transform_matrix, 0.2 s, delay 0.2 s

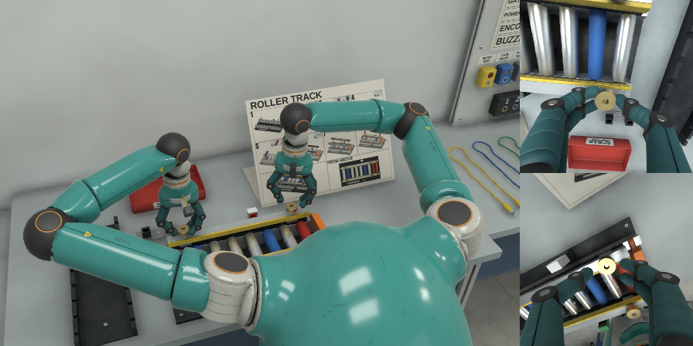R 398 -13 136, 0 0 -100, -40 -92 0, 38, tips 0 -28 145, 12 27 147, -12 27 147. L 394 264 116, 1 0 -100, -6 100 0, 21, tips 0 20 145, 12 -18 146, -12 -18 146. Base. Camera -526 367 1003, 75 -24 -62, -30 -95 0
right matrix: 0.919 -0.395 -0.001 0.398 -0.395 -0.919 0.000 -0.013 -0.001 0.001 -1.000 0.136; gripper: 0.038; thumb: 0.000 -0.028 0.145; index: 0.012 0.027 0.147; middle: -0.012 0.027 0.147
left matrix: -0.998 -0.060 0.010 0.394 -0.060 0.998 0.000 0.264 -0.010 -0.001 -1.000 0.116; gripper: 0.021; thumb: 0.000 0.020 0.145; index: 0.012 -0.018 0.146; middle: -0.012 -0.018 0.146
base: 0.000 0.000 0.000

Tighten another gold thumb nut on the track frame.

right matrix: 0.924 -0.383 -0.001 0.398 -0.383 -0.924 0.000 -0.013 -0.001 0.001 -1.000 0.134; thumb: 0.000 -0.027 0.145; middle: -0.012 0.028 0.147
left matrix: -0.998 -0.059 0.012 0.394 -0.059 0.998 -0.001 0.264 -0.012 -0.002 -1.000 0.114; gripper: 0.006; thumb: 0.000 0.009 0.141; index: 0.012 -0.011 0.144; middle: -0.012 -0.010 0.144
